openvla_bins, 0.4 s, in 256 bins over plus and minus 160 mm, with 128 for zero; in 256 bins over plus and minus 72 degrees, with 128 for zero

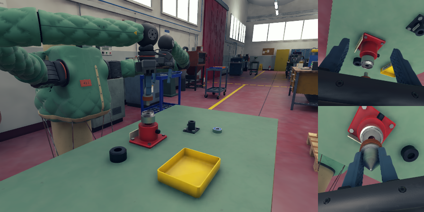R -44 -60 741, 1 97 24, 22 24 -95, 25. L 12 -131 965, -12 98 -13, 94 7 -33, 70. Base. Camera 337, -1 -97 -25

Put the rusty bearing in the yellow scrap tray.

128 129 127 128 128 128 28 114 155 62 94 125 139 162 128 128 128
